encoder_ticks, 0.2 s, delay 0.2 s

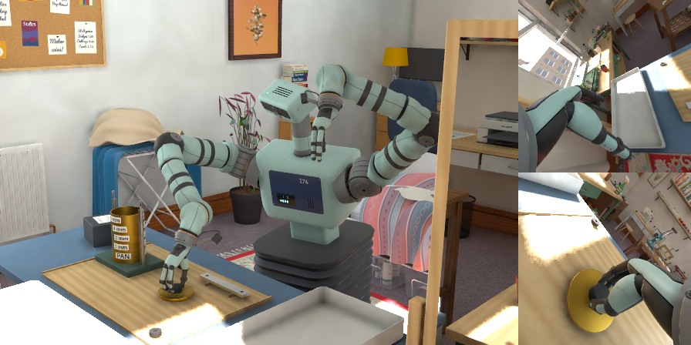R joints 119 45 -114 95 82 -61 112, 624 -94 855, 0 0 -100, 100 -9 0, 27, tips 13 19 104, 18 58 105, 3 58 105. L joints 154 83 -88 106 146 -127 112, 450 238 1233, 0 0 -100, -96 -27 0, 81, tips 13 10 103, 18 -89 104, 3 -90 105. Torso joints 153. Base. Camera 1831 925 1557, -82 -52 -24, -53 85 1
3406,2556,746,3126,2977,1359,3323,27,13,19,104,18,58,105,3,58,105,3795,2994,1042,3257,3709,607,3327,81,13,10,103,18,-89,104,3,-90,105,153,0,0,2048

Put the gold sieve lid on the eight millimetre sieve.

3446,2582,760,3138,3035,1337,3286,12,14,33,101,18,48,103,3,54,104,3796,2995,1042,3258,3709,606,3327,81,13,10,103,18,-89,104,3,-90,105,154,0,0,2048
